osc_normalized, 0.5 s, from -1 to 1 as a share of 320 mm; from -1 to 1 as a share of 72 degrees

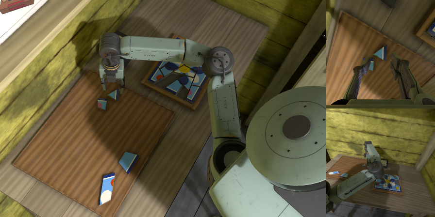R 764 17 82, -1 0 -100, -70 -72 1, 52. Base. Camera 172 477 1267, 29 -39 -87, -70 -71 9

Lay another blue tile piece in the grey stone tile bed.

[0.001, 0.011, -0.095, -0.003, 0.003, -0.010, 0.13, 0.000, 0.000, 0.000]
